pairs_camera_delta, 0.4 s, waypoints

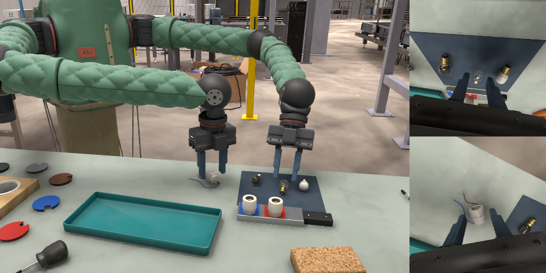R 20 88 865, 0 92 39, 89 -18 41, 48. L 201 97 836, -17 98 -10, 94 13 -33, 34. Camera 1292, -1 -93 -38

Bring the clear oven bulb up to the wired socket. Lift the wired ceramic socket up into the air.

R: position x=+0 y=+18 z=+9 rotation rx=+0.0 ry=-0.1 rz=-0.1 | L: position x=-4 y=+19 z=-2 rotation rx=-0.1 ry=+0.0 rz=-0.1
